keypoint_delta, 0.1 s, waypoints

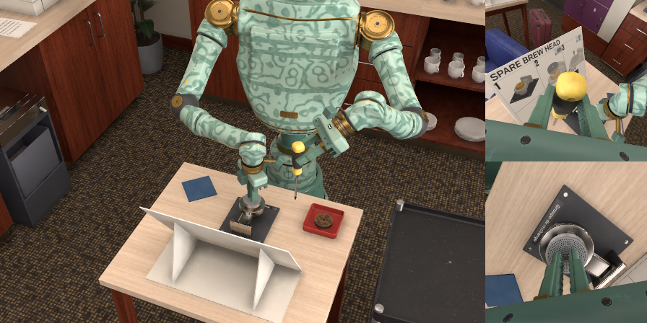R 4 1250 1244, -1 100 1, 45 1 -89, 10. L 126 943 1084, -81 56 -16, -21 -1 98, 32. Base. Camera 1342, -1 66 75, 100 2 0

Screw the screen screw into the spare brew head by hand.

R499500499496499514505500487 L501500499506501470493500532 B500500500
